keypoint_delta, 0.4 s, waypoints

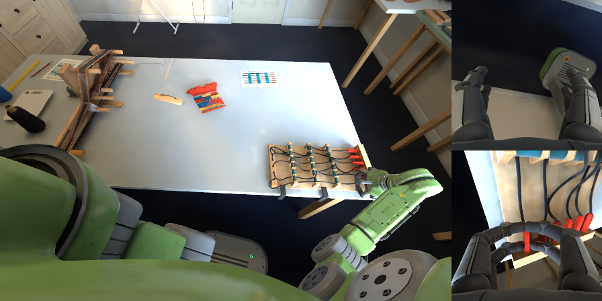R 555 715 270, 11 92 37, 4 -38 93, 0, tips 18 -7 131, 18 4 130, -18 13 131, -18 -12 131. L -470 660 109, 0 100 0, 99 0 15, 126, tips 18 74 147, 18 -74 147, -18 -74 147, -18 74 147. Base. Camera 1481, 0 86 51, 100 0 0

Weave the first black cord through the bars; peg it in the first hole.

R501499500501509475503490523t500487500i500518500m500508499r500492499 L500500500 B500500500
